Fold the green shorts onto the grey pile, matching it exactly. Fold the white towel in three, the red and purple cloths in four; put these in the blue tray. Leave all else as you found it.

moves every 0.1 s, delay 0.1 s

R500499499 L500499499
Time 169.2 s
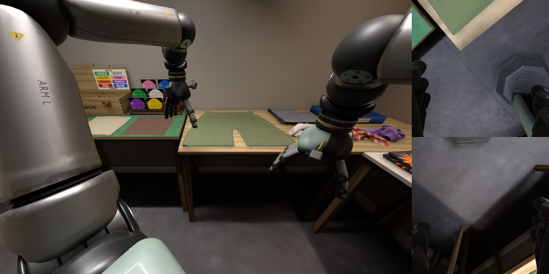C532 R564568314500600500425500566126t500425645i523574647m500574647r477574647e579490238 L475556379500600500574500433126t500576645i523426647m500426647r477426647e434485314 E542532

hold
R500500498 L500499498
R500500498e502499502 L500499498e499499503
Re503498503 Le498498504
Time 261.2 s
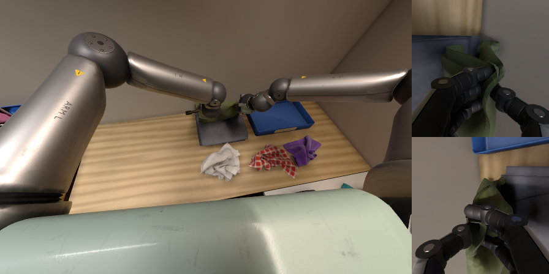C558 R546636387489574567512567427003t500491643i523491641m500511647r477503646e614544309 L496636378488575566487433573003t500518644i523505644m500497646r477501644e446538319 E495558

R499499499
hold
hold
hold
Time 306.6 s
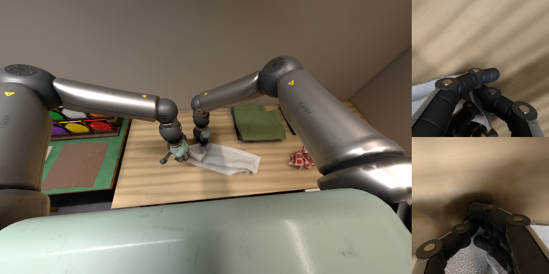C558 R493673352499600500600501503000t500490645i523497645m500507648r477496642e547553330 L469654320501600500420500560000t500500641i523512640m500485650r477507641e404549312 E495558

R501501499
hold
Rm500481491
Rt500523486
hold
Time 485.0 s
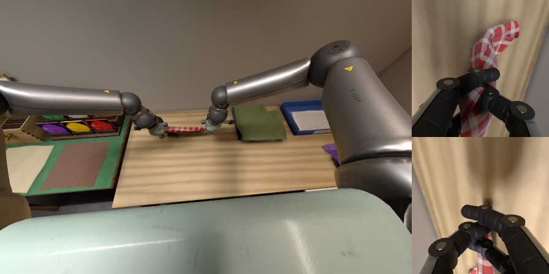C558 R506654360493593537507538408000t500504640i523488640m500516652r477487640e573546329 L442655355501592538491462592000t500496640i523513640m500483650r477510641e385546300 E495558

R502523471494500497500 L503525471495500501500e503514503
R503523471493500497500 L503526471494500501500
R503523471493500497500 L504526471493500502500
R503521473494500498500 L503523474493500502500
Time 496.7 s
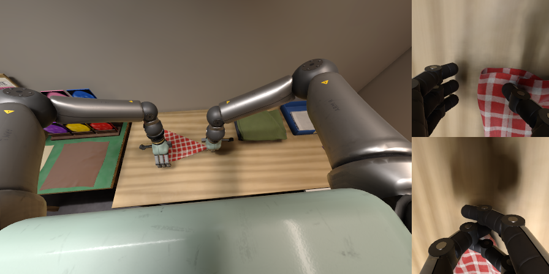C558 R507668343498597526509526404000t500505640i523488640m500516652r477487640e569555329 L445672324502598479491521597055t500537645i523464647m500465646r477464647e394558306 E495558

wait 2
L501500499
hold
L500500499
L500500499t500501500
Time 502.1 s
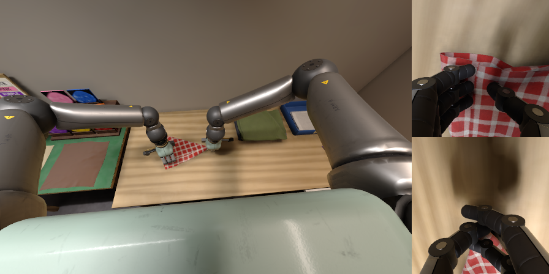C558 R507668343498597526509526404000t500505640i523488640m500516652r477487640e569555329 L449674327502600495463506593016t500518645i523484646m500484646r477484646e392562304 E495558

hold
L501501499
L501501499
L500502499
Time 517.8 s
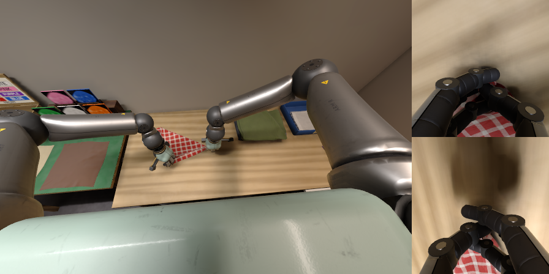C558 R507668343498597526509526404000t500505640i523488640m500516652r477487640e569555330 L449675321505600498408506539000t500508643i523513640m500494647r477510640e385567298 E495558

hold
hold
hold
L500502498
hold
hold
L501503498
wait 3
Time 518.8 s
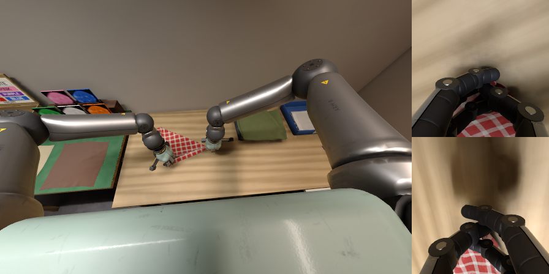C558 R507668343498597526509526404000t500505640i523488640m500517652r477487640e569555330 L449675322505600498408506539000t500508643i523513640m500494647r477510640e386567298 E495558

R501496500 L501493498500500502500
R501492500 L501484497501501503500
R500489499500501500500 L502478498501502503500
R500488498 L502476498501502502500
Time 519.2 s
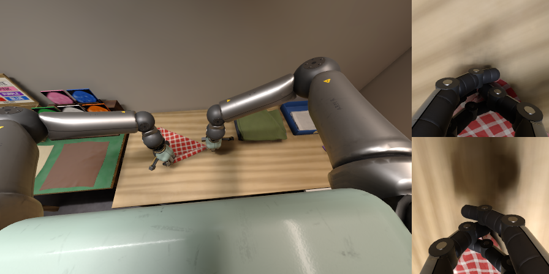C558 R507665343498597526508526404000t500504640i523488640m500516652r477487640e569553329 L449669321502600499409502541000t500506643i523513640m500492648r477510640e386564299 E495558

R501486498 L502476499502503502500m500522490
R502483498500501500500 L501478500503504502500
R502480497500502500500 L501479501504504501500
R502480497 L500479501504504501500e498485501
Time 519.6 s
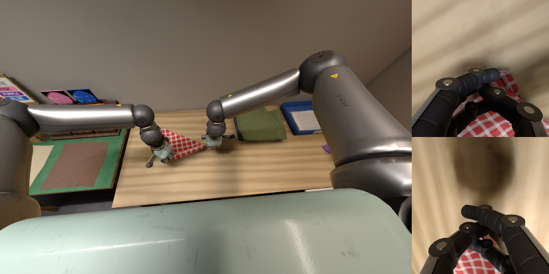C558 R507658342498597526506526404000t500505640i523488640m500516652r477487640e571549329 L449660321500600503411499545000t500506643i523513640m500492648r477510640e385559299 E495558

R502480497500501500500 L500478501504504501500t500480488e501480503
R502482497500502500500 L501480500504503501500e503477504
R502488498 L501487500503502501500
hold
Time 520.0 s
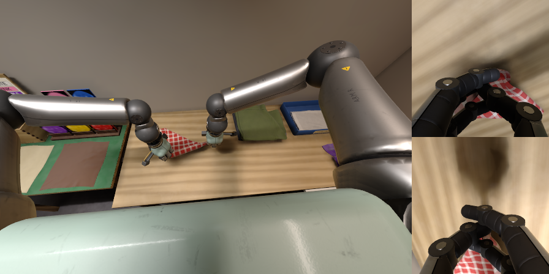C558 R508651342499597526504526403000t500504640i523488640m500516652r477487640e572545329 L449652322499600509413495549000t500505643i523513640m500492649r477510640e385551300 E495558

hold
hold
hold
hold
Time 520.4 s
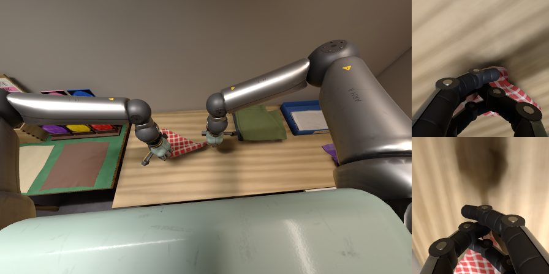C558 R508651342499597526504526403000t500504640i523488640m500516652r477487640e572545329 L449652322499600509413495549000t500505643i523513640m500492649r477510640e385551300 E495558

R500485503501501501500 L499484507503504501500e502484502
R500471508503502502500 L497469516505508502500e500471500
R500464509504502502500 L497463519506510502500e498471497
R500464509504502502500 L497463519507510502500e497475495
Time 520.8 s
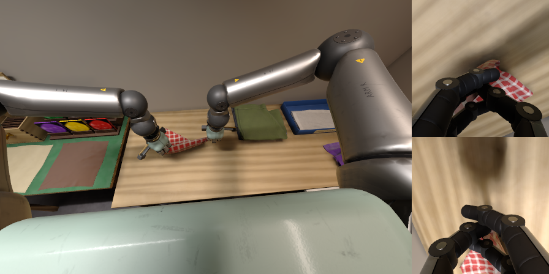C558 R508640344497596529502529404000t500505640i523488640m500517652r477487640e574538328 L448640328498599515419490557000t500505642i523513640m500492649r477510640e385541300 E495558

R499465509504503502500 L496464520507510502500e499469494
R499466510504503501500 L496465520507510502500e500469493
R498467514504503501500 L497467522507508503500
R498470517504502501500e500477495 L497470523506506503500
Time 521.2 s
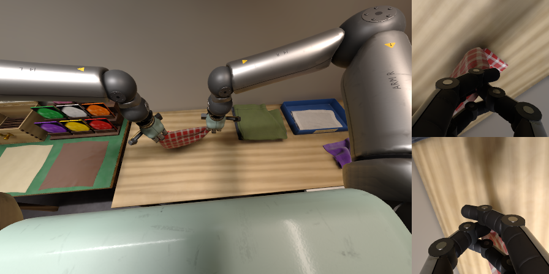C558 R507625350497594535497535406000t500504640i523488640m500516652r477487640e576529327 L446625337498597526428481566000t500505642i523513640m500491649r477510640e384528297 E495558

R498472518505502501500e497474494 L496471524506506503500
R498471519505502501500e498478494 L496471524507506503500
R498471518505502502500e500483494 L496471523507505502500
R498470519505502502500 L497470524507505502500
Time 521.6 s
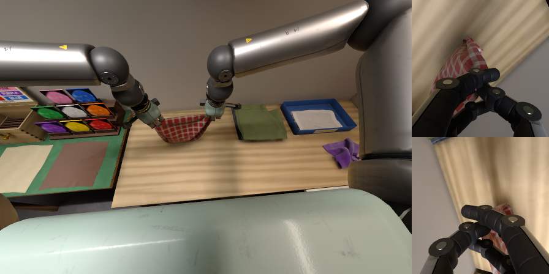C558 R506613358496591541494541409000t500504640i523488640m500516652r477487640e576519323 L444613348497594535435472570000t500504642i523513640m500491649r477510640e384523294 E495558

R498471518505502501500 L497471524507505503500
R498471519504502501500 L497472524507505503500
R498475520504502502500 L497475524507505502500
R498478521505502503500 L496478524507504501500
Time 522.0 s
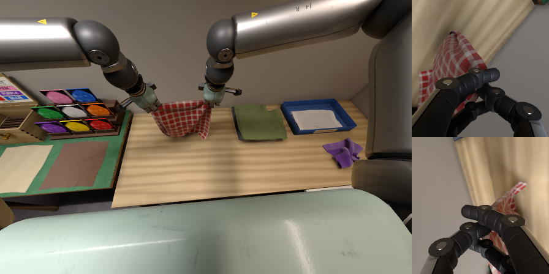C558 R505601367495588547490546412000t500505640i523488640m500516652r477487640e576514322 L443601359497590544441462572000t500504642i523513640m500491649r477510640e384519293 E495558

R498480521505502504500 L496479524506504501500
R498479521505502504500 L497479524506504501500e501494498
R498479522505502503500 L498479524506504501500
R498479521505501503500 L498480523506504501500r500501500
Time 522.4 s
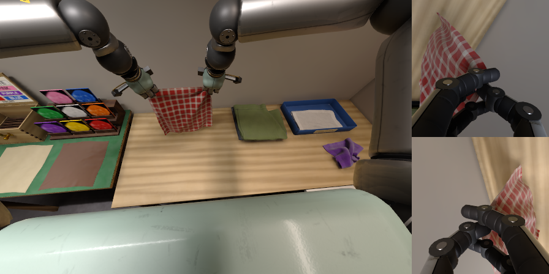C558 R504592377492584553485552416000t500505640i523488640m500516652r477487640e577512320 L441592371498585552446455571000t500504642i523513640m500491649r477510640e384516291 E495558

R498479521504501504500 L497480523506504501500
R498481520504502503500 L497481522506503501500
R499488512503501502500 L498487513504502500500
L500495504502501500500
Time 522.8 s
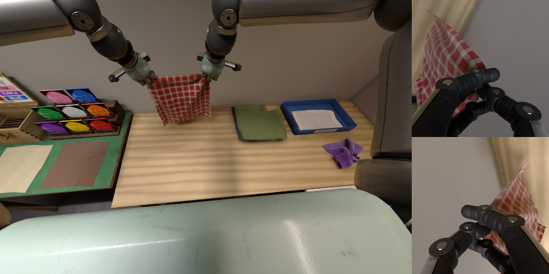C558 R502585385490581558481555419000t500505640i523488640m500516652r477487640e577511320 L440585380500581558450450570000t500504642i523513640m500491649r477511640e384516291 E495558

hold
L501499498
hold
hold
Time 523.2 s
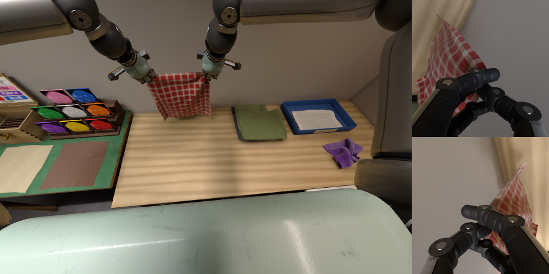C558 R503585385489581558481556419000t500506639i523488640m500516652r477487640e578511320 L439585380500581559450449570000t500504642i523513640m500491649r477511640e384516291 E495558

hold
Rt500512492
hold
hold
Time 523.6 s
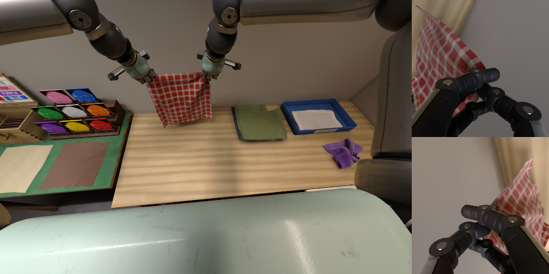C558 R503585385489581558481555419000t500505640i523488640m500516652r477487640e578511320 L439585380500581559450449570000t500504642i523513640m500491649r477511640e384516291 E495558

hold
hold
hold
hold
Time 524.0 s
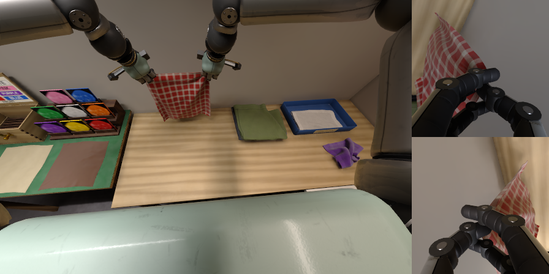C558 R503585385489581558481555419000t500505640i523488640m500516652r477487640e578511320 L439585380500581559450449570000t500504642i523513640m500491649r477511640e384516291 E495558

hold
hold
hold
hold
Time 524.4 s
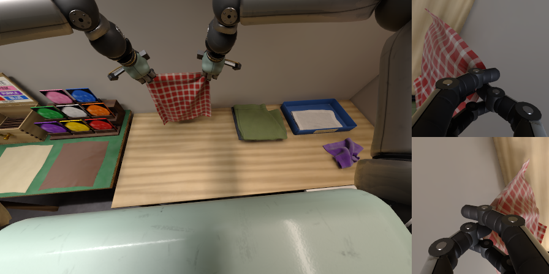C558 R503585385489581558481555419000t500505639i523488640m500516652r477487640e578511320 L439585380500581559450449570000t500504642i523513640m500491649r477511640e384516291 E495558

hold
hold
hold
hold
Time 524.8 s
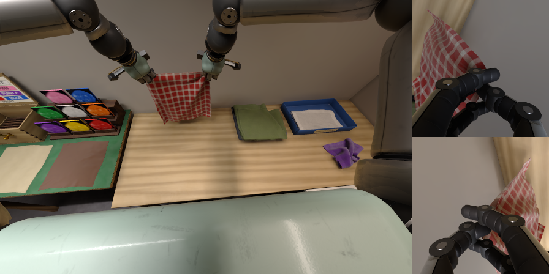C558 R503585385489581558481555419000t500504640i523488640m500516652r477487640e578511320 L439585380500581559450449570000t500504642i523513640m500491649r477511640e384516291 E495558

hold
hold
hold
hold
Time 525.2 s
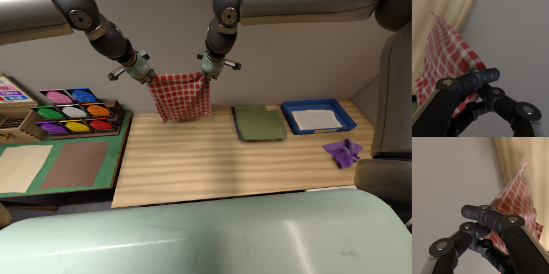C558 R503585385489581558481555419000t500505640i523488640m500516652r477487640e578511320 L439585380500581559450449570000t500504642i523513640m500491649r477511640e384516291 E495558

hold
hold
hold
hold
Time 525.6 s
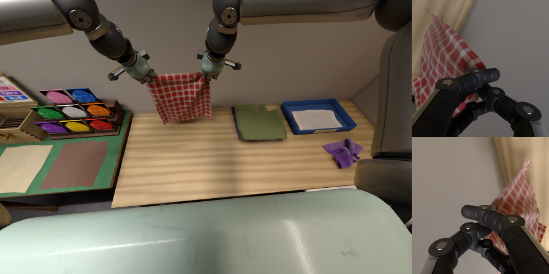C558 R503585385489581558481555419000t500505639i523488640m500516652r477487640e578511320 L439585380500581559450449570000t500504642i523513640m500491649r477511640e384516291 E495558

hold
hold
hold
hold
